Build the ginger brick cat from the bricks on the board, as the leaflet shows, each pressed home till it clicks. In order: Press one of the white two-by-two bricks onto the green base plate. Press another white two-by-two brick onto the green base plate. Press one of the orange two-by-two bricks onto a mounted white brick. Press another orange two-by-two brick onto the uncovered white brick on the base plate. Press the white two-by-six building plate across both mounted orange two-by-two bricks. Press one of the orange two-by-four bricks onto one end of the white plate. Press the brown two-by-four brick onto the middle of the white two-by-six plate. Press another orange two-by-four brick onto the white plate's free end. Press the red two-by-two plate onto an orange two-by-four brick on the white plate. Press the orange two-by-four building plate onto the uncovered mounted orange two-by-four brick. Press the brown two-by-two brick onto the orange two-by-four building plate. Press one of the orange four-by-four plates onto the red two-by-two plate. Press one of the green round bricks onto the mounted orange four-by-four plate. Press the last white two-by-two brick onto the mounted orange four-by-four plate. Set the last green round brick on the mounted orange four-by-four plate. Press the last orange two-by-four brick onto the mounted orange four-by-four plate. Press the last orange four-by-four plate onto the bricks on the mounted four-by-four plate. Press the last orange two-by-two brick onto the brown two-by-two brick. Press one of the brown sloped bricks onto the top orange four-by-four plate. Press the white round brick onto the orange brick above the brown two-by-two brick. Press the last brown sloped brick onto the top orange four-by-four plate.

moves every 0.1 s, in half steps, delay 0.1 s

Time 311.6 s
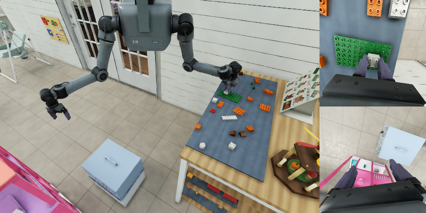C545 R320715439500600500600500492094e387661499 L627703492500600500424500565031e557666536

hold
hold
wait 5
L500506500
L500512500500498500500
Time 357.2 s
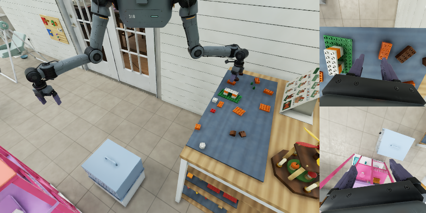C545 R320677439500600500600500492094e387624499 L646695521500600500566500575049e563629523

L513524540
L507522523
L504514509
hold
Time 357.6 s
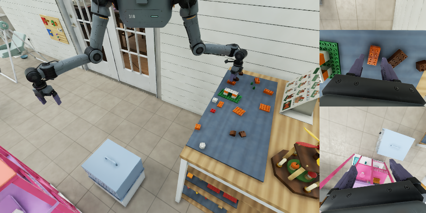C545 R320677439500600500600500492094e387624499 L648699528500600500566500575049e566627529

hold
hold
L500512500
L503524501500502500500
L503532501
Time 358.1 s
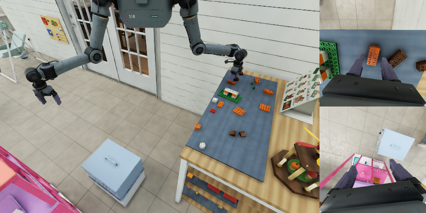C545 R320677439500600500600500492094e387624499 L649701527500600500567500575049e567627531

L501532502
L500524500
L500514500
hold
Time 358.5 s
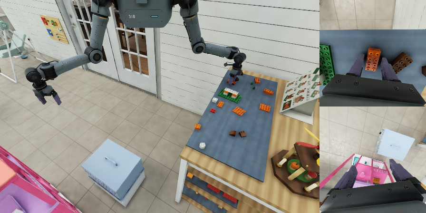C545 R320677439500600500600500492094e387624499 L649707528500600500567500574049e568626533

hold
L500500500500500500460
L500502500500500500460
L500500500500500500460
hold
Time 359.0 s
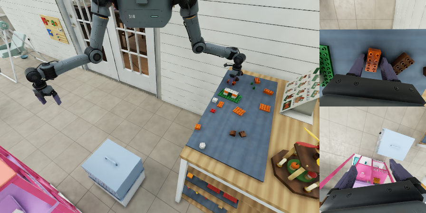C545 R320677439500600500600500492094e387624499 L649707528500600500567500574041e568626533

L500500500500500500466
hold
L500500500500498500500
L500492500500488500500
L499486498500478500500
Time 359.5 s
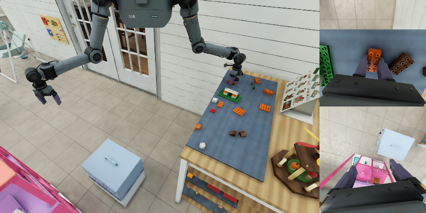C545 R320677439500600500600500492094e387624499 L649707528500600500564500577031e567626533

L498480494500470500500
L495476491500466500500
L491474487500462500500
L488472479500462500500
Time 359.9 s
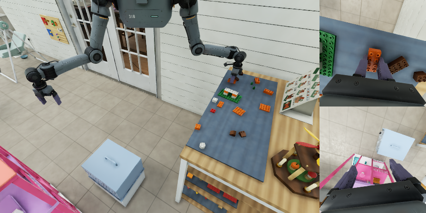C545 R320677439500600500600500492094e387624499 L648701526500600500543500590031e563629527

L483470472500462500500
L478472466500462500500
L477476462500462500500
L475478458501462502500
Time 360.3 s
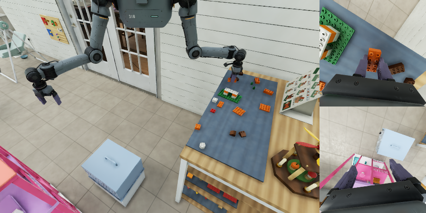C545 R320677439500600500600500492094e387624499 L643695519500600500515500599031e556631519

L475482456501464502500
L475484456500464500500
L473488457500462500500
L473490457500462500500
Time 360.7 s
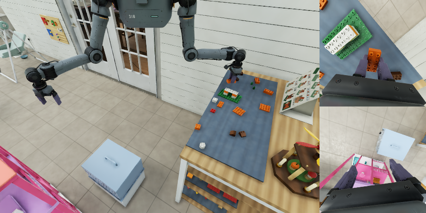C545 R320677439500600500600500492094e387624499 L638692510500600500490500599031e551632515

L474492454500462500500
L474494454500462500500
L475494458500462500500
L477496464500464500500
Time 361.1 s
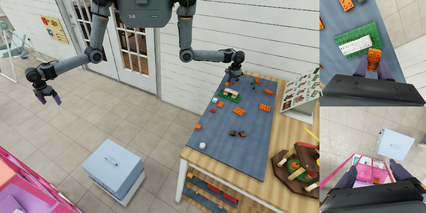C545 R320677439500600500600500492094e387624499 L632690499500600500458500591031e543633514

L479500467500464500500
L483500472500462500500
L485502478500462500500
L488504481500464500500
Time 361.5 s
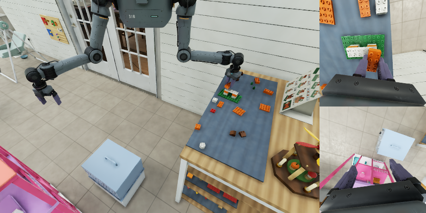C545 R320677439500600500600500492094e387624499 L628690493500600500434500575031e540633515

L492506486500472500500
L495504491500480500500
hold
L499502498
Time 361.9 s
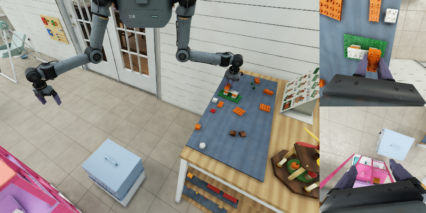C545 R320677439500600500600500492094e387624499 L626691491500600500423500563031e539633515

L502500499500500500500
hold
L500500500
hold
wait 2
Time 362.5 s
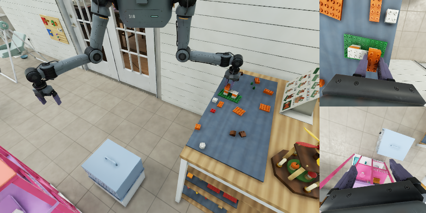C545 R320677439500600500600500492094e387624499 L626691491500600500423500563031e539633515

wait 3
L501508502
L501514502
L501514502
L500510500
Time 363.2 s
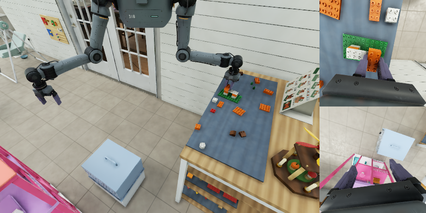C545 R320677439500600500600500492094e387624499 L626693491500600500423500563031e540633515

L503504501
hold
L501502502
L499502503
L498502501
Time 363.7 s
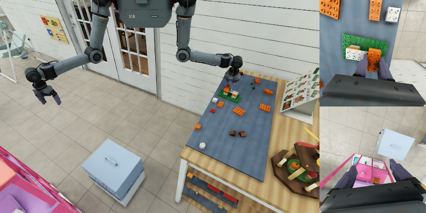C545 R320677439500600500600500492094e387624499 L627694491500600500423500563031e540633515

L497502499
hold
L499502498
L502502499
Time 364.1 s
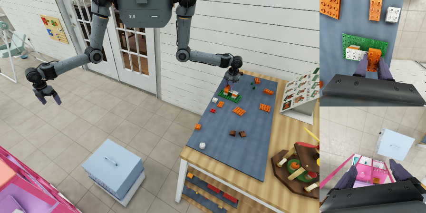C545 R320678439500600500600500492094e387624499 L627694491500600500423500563031e540633516

hold
L500504500
L498506501
L498510501
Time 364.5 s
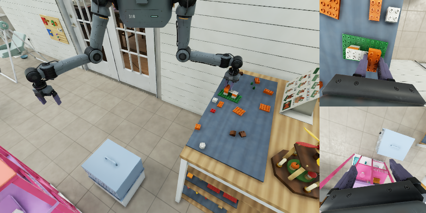C545 R320677439500600500600500492094e387624499 L627694491500600500423500563031e540633516

L496514501
L496516501
L494516502
L494516502
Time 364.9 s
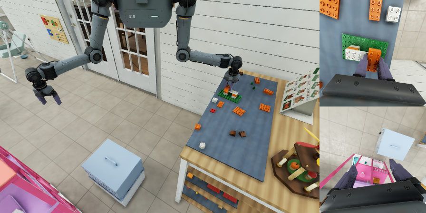C545 R320678439500600500600500492094e387624499 L627694491500600500423500563031e539633516

hold
hold
L496508501
L500502500500500500513
L500500500
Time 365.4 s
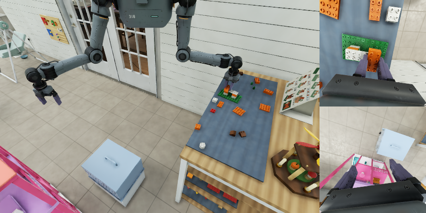C545 R320678439500600500600500492094e387624499 L627694491500600500423500563031e539633515

hold
hold
L500496500
L500480500
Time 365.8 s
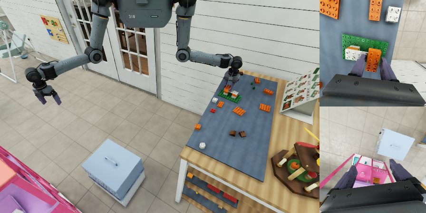C545 R320677439500600500600500492094e387624499 L626694491500600500423500563044e539633515

L503466503
L514468518500506500500
L528478539500514500500
L543488561500520500500
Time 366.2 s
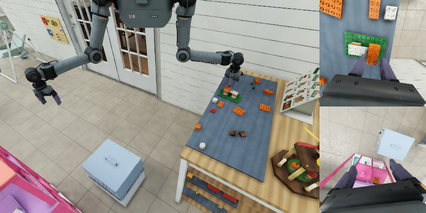C545 R320677439500600500600500492094e387624499 L629688495500600500426500567044e541633514

L552496579500522500537
L559500587500524500500
L560504588500524500500
L560508590502524499500
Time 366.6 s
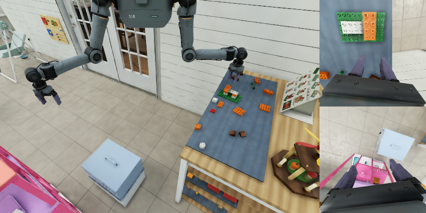C545 R320677439500600500600500492094e387624499 L642688514500600499439500579044e552632515

L560512590502524499500
L560518588500524500500
L558524583500524500500e571476545
L550530573502524499500e562474551
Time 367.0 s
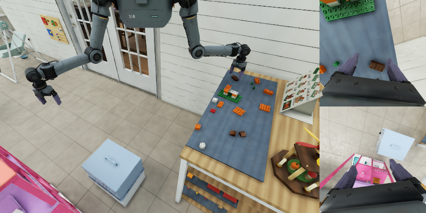C545 R320677439500600500600500492094e387624499 L655692533499600500455500589081e567628522

L540532560499524498500e550474547
L525532537499518498500
L513526523500512500500
L505514509
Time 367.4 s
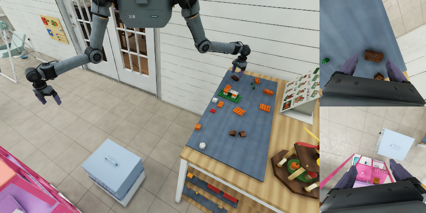C545 R320677439500600500600500492094e387624499 L661698542500600500467500595081e575624529

L501504504
hold
hold
L503512501502502499500
L505524502
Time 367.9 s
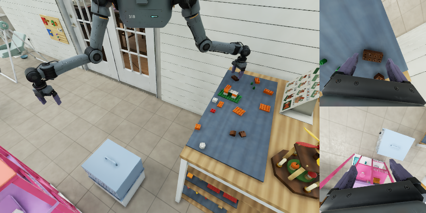C545 R320677439500600500600500492094e387624499 L661699543500600500469500595081e577622531

L503530503500502500500
L501532502
L498526501
L500514500
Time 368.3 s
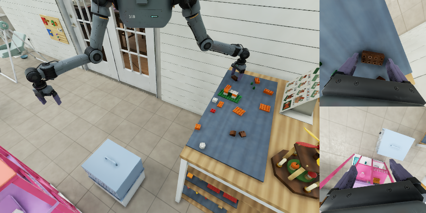C545 R320677439500600500600500492094e387624499 L662706543499600500470500595081e579621532

L502506499
hold
hold
L498500501500500500460
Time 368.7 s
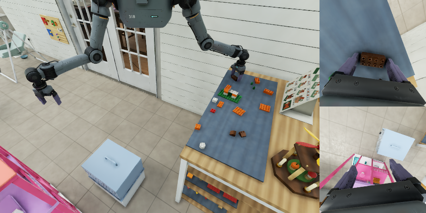C545 R320677439500600500600500492094e387624499 L662707543500600500470500595081e580621532

L498500501500500500460
L500500500500500500460
hold
L502500499500500500460
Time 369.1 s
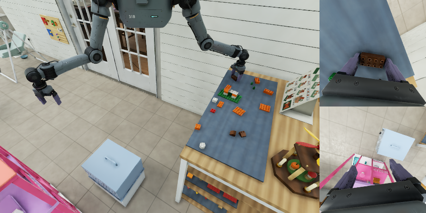C545 R320677439500600500600500492094e387624499 L662707543500600500470500595063e579621532

L500500500500500500460
L499496498500502500490
L496482495500510500490
L494468490500520500490
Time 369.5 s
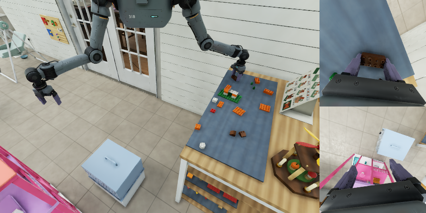C545 R320677439500600500600500492094e387624499 L662706543500600500473500596063e578621532

L484456470500528500500
L474448448500534500500
L464450428500536500500
L458456418498536501500
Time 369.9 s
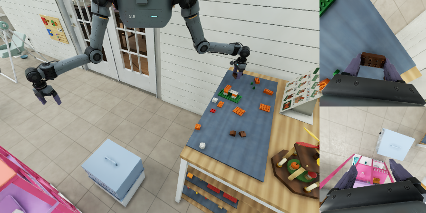C545 R320677439500600500600500492094e387624499 L656695533501600500497500600063e570626526

L455464412499536503500
L455472410501536502500
L456476408500536500500
L453482407498538501500
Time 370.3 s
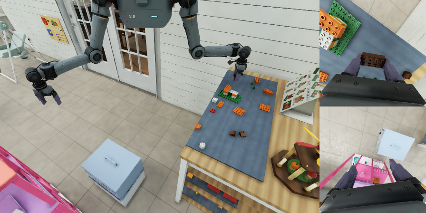C545 R320677439500600500600500492094e387624499 L647688513501600500524500597063e560630515

L453486407498538501500
L454488408501536502500
L460492419501536502500
L467496431500534500500
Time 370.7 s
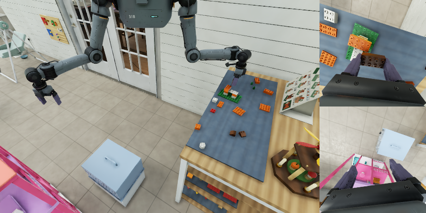C545 R320677439500600500600500492094e387624499 L637685493500600500551500586063e553631508

L475502452498528501500
L484506470498518501500
L492506486500510500500
hold
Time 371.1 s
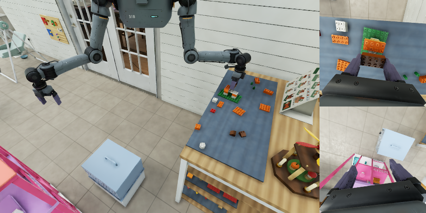C545 R320677439500600500600500492094e387624499 L633686486500600500563500577063e551632507

L500500500
hold
hold
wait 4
L500508500
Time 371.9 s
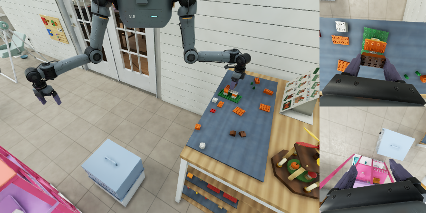C545 R320677439500600500600500492094e387624499 L633686486500600500564500577063e551632507

L502516499
L502522499
L500526500
L499524503
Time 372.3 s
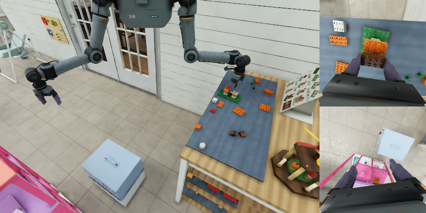C545 R320677439500600500600500492094e387624499 L633691486500600500564500577063e552632511

L499518503
L500510500
L500506500
L500504500
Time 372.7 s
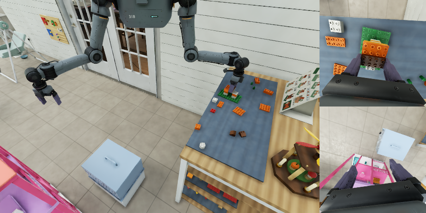C545 R320677439500600500600500492094e387624499 L633693486500600500563500577063e552632513

L501502502
L499500503
L496500501
hold
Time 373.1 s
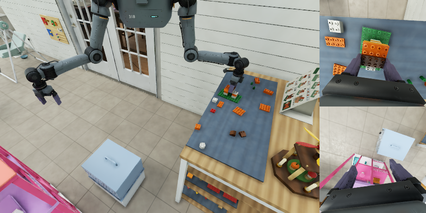C545 R320677439500600500600500492094e387624499 L633694486500600500563500577063e552632513

L499500496
hold
L503500497
hold
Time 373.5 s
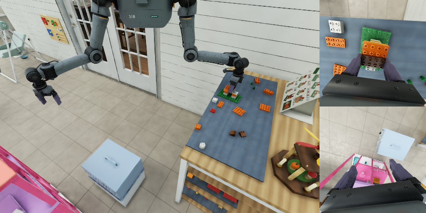C545 R320677439500600500600500492094e387624499 L633694486500600500564500577063e552632513

L504502500
L501502502
L499504503
L497508503
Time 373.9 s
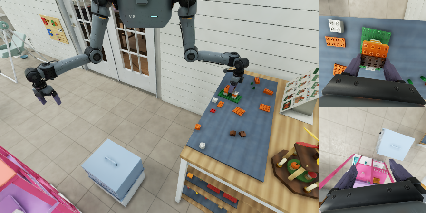C545 R320677439500600500600500492094e387624499 L633694486500600500564500577063e552632513

L497512503
L495516504
L495518504
hold
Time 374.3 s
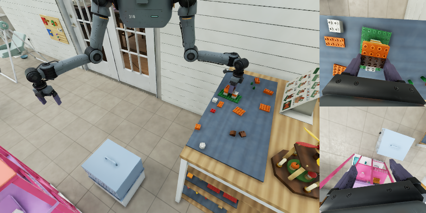C545 R320678438500600500600500492094e387624499 L633695486500600500564500577063e552632514

hold
L496508501
L498502501500500500513
L500500500
hold
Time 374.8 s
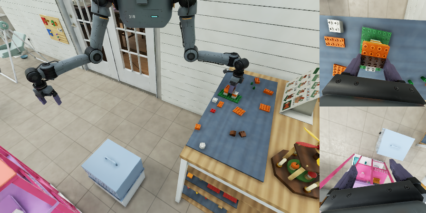C545 R320678439500600500600500492094e387624499 L633695486500600500564500577063e553632514

hold
hold
hold
L500496500
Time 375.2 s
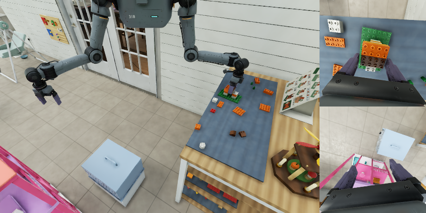C545 R320677439500600500600500492094e387624499 L633695486500600500564500577076e553632514

L500480500
L503466497500498500500
L518470485500490500500
L536486471500482500500
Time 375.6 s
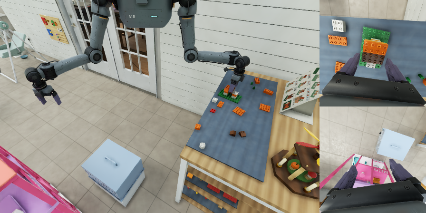C545 R320677439500600500600500492094e387624499 L634689484500600500561500579076e553632509

L559504452500474500500
L573520440500470500505e592472501
L572530442500468500500
L561536453500468500500
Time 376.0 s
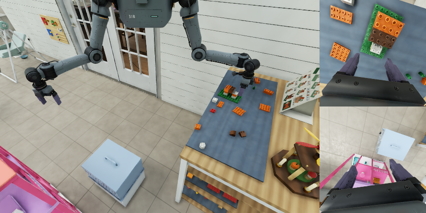C545 R320677439500600500600500492094e387624499 L649693473500600500543500590076e570626509

L539536468500474500500
L521530483499482498500
L508518493
hold
